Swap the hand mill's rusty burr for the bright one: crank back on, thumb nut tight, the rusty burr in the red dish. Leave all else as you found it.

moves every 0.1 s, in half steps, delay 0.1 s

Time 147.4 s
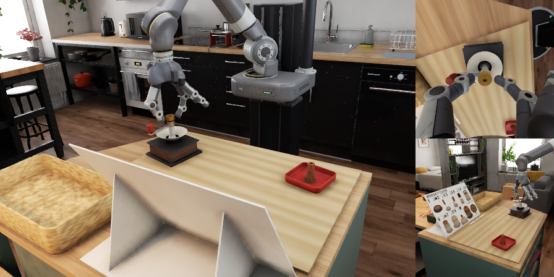C523 R459589514500600501581499559042t500466675i530625657m500532678r470625657e492481598

R500500500500504500500
Rt500511500m500490500
Rt500500499i500499501m500497499
Rt500505497i500494505m500487494r500497503
Rt500512494i500493506m500476489r500493506
Rt500516494i500493506m500473488r500491508
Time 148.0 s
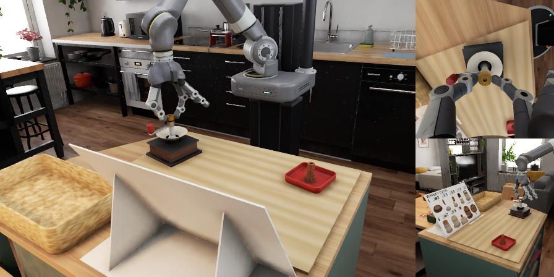C523 R459589514500600501582499558026t500474675i530624658m500523678r470624657e492481598

Rt500517494i500492506m500472489r500492506
Ri500492506r500492506
Ri500492506r500493505
Ri500508494r500504497
Rr500504497
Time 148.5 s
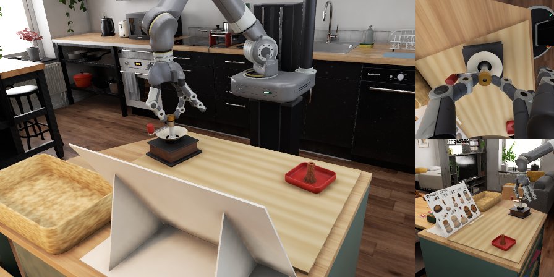C523 R459589514500600501582499558024t500475675i530612667m500522678r470609670e492481598

Ri500507494
Ri500504496r500504497
Ri500504496
Ri500507494
Ri500505496
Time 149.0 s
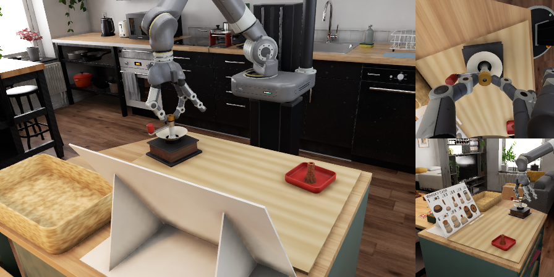C523 R459589514501600501582499558024t500475675i530620660m500522678r470610669e492481598

hold
hold
hold
R498498500500526500500
R498498500500556500500
R500498500500580500500
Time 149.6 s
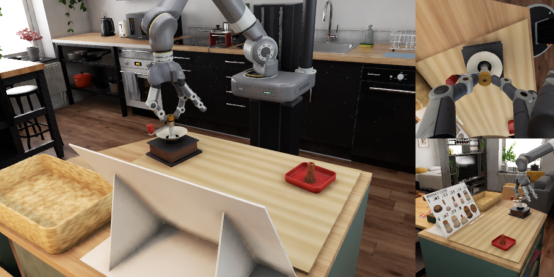C523 R459589514501600501586499551024t500475675i530626655m500522678r470611668e492481597

R500498500498594502500
R498498500498600502500
R500498500500602500500
R498498500500602500500
R500498500500602500500
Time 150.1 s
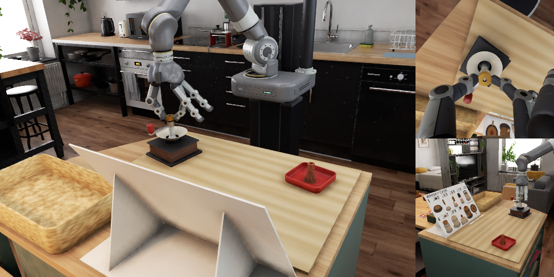C523 R459589514501600500594499467024t500475675i530626655m500522678r470611668e498478594

R500498500500600500500
R500498500500600500500
R500498500500600500500e515494493
R500498500500600500500
R500498500500602500500
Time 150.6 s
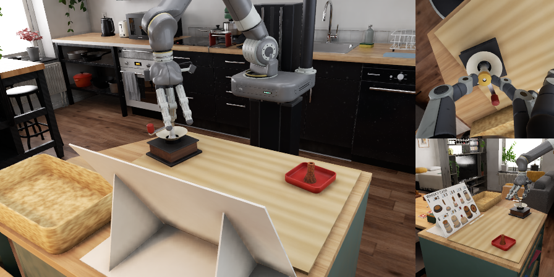C523 R459589514501600499526499403024t500475675i530626655m500522678r470611668e503477591

R500498500500602500500
R500498500500602500500
R500498500500600500500
R500498500500600500500
R500498500500600500500
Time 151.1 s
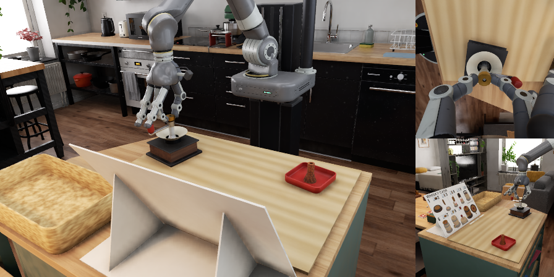C523 R458589514500600499434499425024t500475675i530626655m500522678r470611668e508475587

R502498500500600500500
R502498500500600500500
R500498500500602500500e511500492
R500498500500602500500
R500498500500600500500
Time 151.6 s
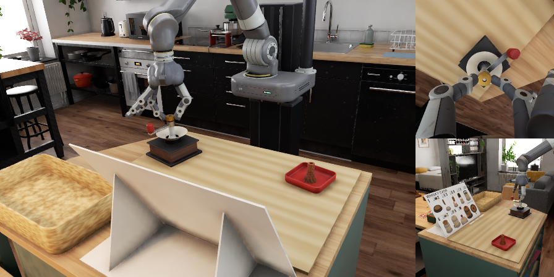C523 R458589514499600499401499512024t500475675i530626655m500522678r470611668e512475584

R500498498500600500500
R500498498500600500500
R500498498500602500500
R500498498500602500500
R500498498500600500500
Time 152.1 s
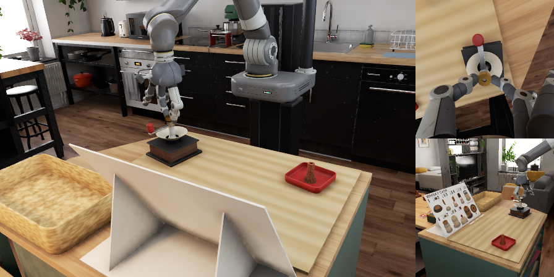C523 R459589514499600500454499589024t500475675i530626655m500522678r470611668e516475580

R500498498500600500500
R500500498500602500500
R500500498500604500500e509502492
R500498500500592500500
R498498500500574500500
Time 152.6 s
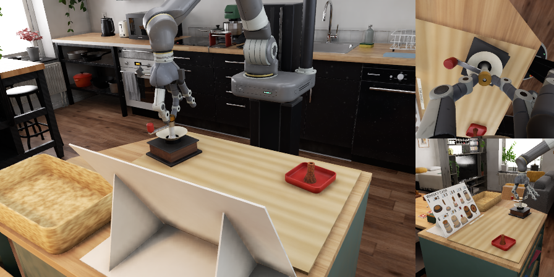C523 R459589514500600501540499592024t500475675i530626655m500522678r470611668e519476577

R498500500500546500500
R498498500500518500500
hold
hold
Rt500511496i500501499m500482493
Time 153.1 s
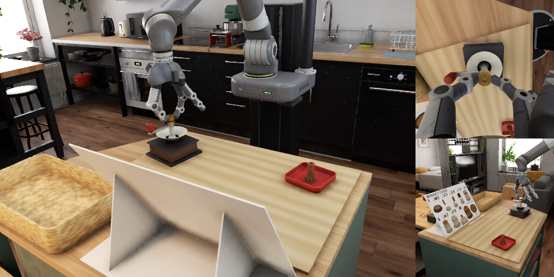C523 R459589514501600501578499563024t500475675i530626655m500522678r470611668e521476575

R500498500500496502500t500503499i500501500m500495499r500501499
Rt500499500i500499500m500501500r500501500
R500500500500494500500t500497500i500500501m500502500
R500500500500486500500t500497500i500500501m500503500r500501499
R500500500500474500500t500494500i500500501m500506500r500503498
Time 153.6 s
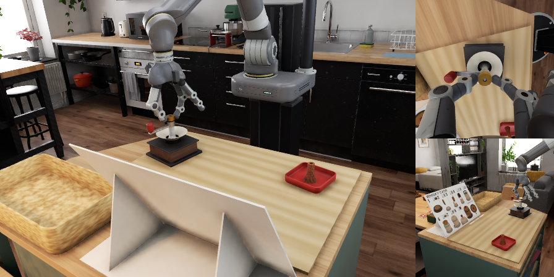C523 R459589514500600501576499565028t500473675i530626655m500525678r470610669e521476576

R500500500500454500500t500494500m500508499r500508494
R500500500500434500500i500499500m500506499r500510492
R500500500500416500500i500499501m500503500r500509493
R500500502500402500500r500507494
R500500502500398498500t500499501i500503497
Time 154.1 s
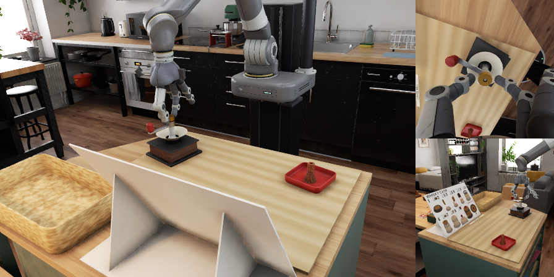C523 R458589514499600501524499597042t500467675i530623659m500532678r470621660e519476577

R500500500500398498500i500501499m500499500r500503497
R500500500500398500500
R500500500500396500500i500502498
R500500500500396500500
R498500500500396500500e481498518
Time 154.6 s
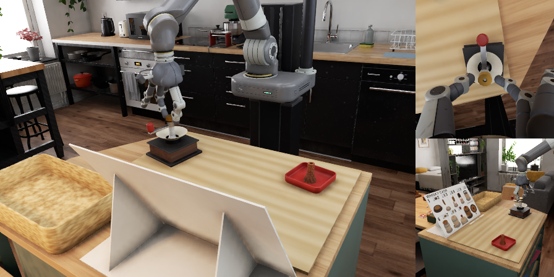C523 R459589514499600501431499573043t500466676i530623659m500532678r470624657e515475581

R500500500500396500500
R500500502500398500500
R500500500500398498500
R500498500500398498500
R498500500500398500500
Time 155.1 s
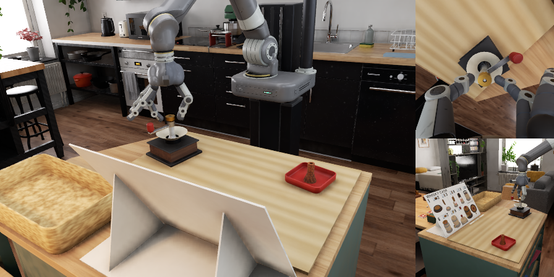C523 R458590514499600500402499482043t500466676i530623659m500532678r470625657e511475585

R500500502500396500500
R500500500500396500500
R500500500500396500500
R500500500500398500500
R500500500500398500500e477506515
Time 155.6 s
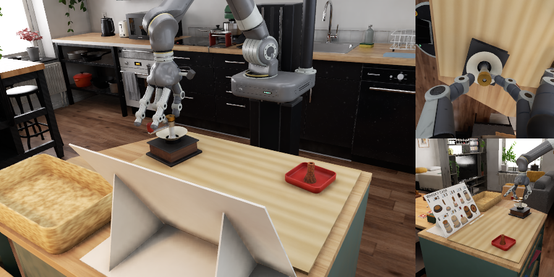C523 R459589514500600499462499407043t500466676i530623659m500532678r470625657e507476588

R500500500500398500500
R498500500500398500500
R500500500500398500500
R500502500500396500500
R500502500500396500500
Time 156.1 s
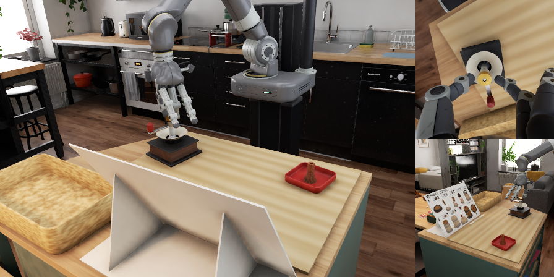C523 R459590514501600499557499418043t500466676i530623659m500532678r470625657e501477592

R500500500500398500500
R500500500500398500500
R500500500500398500500
R500500500500398502500
R500500500500400502500e476512513
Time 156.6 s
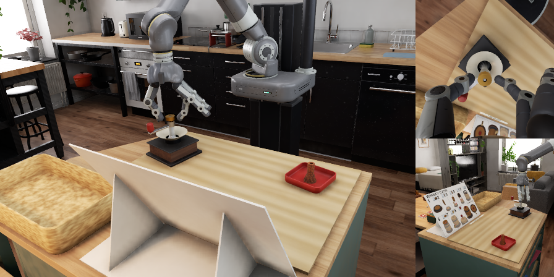C523 R458590514501600500600499502043t500466676i530623659m500532678r470625657e496479595

R500500500502414500500
R498500500502434500500
R500502500500462500500
hold
hold
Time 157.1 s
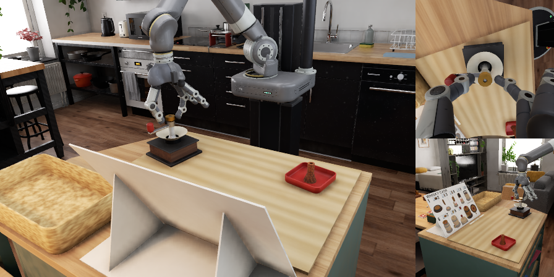C523 R458590514500600501580499560043t500466676i530623659m500532678r470625657e491482598

hold
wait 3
R502502500
hold
R500500500
hold
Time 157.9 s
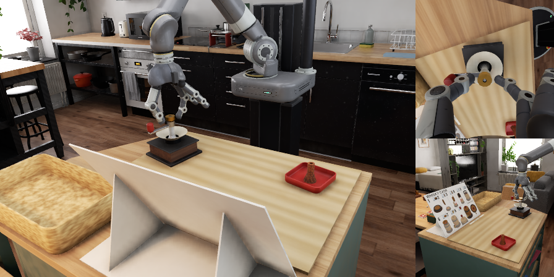C523 R459590514500600501581499559043t500466676i530623659m500532678r470625657e491482598

Rt500505500i500502498m500496500
R500500500500502500500t500513500m500488500
Rm500488500
Rt500513500m500488500
Rt500505498i500502498m500493497r500499501
Rt500514493i500499501m500476489r500494505
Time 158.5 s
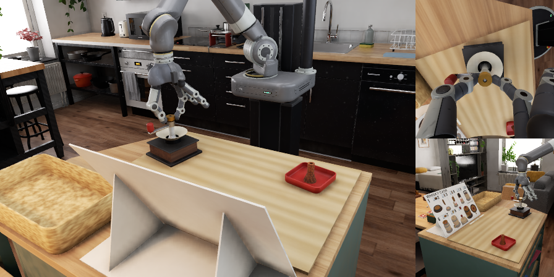C523 R459590514500600501581499559025t500475677i530622659m500524679r470625657e492481598

Rt500524488i500495504m500462480r500493506
Rt500527487i500492506m500460478r500492506
Rt500528487i500491507m500459478r500492506
Ri500492506r500492506
Ri500492505m500459479r500492505
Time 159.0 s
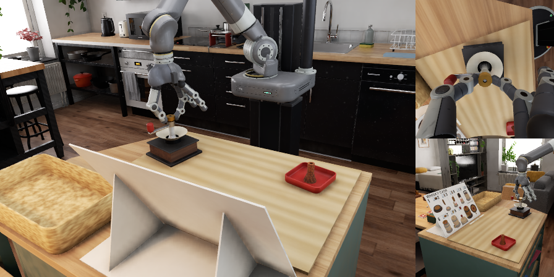C523 R459590514500600501581499558023t500476675i530614666m500522677r470615665e491482597

Rt500527488r500492505
Ri500495503r500492505
R500496500i500493504r500492505
Ri500493504r500492505
Rr500491504
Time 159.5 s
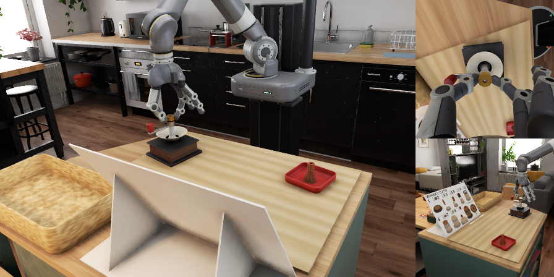C523 R459590514500600501581499558023t500476675i530603673m500522677r470603672e491482597

hold
Ri500497501
hold
Ri500515491r500513493
Rr500516491
Ri500516490r500516491
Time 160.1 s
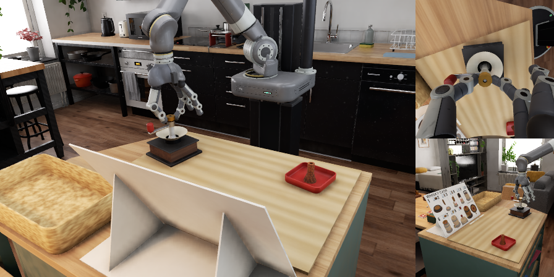C523 R459590514500600501581499558023t500476675i530605671m500522678r470601673e491482597

Ri500514489r500515490
Ri500512490r500512491
Ri500510491r500511492
Rr500507494
Rr500505496
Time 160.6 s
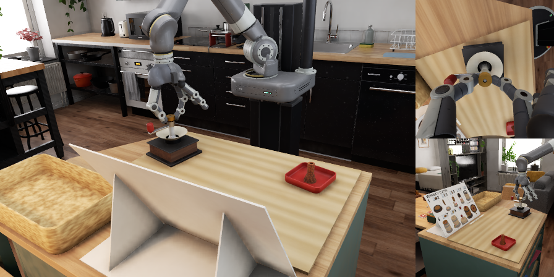C523 R459590514500600501581499558023t500476675i530624657m500522678r470622659e491482597

hold
hold
R500496502500528500500
R500496502500558500500
R500496500500578500500
R500496500500590500500
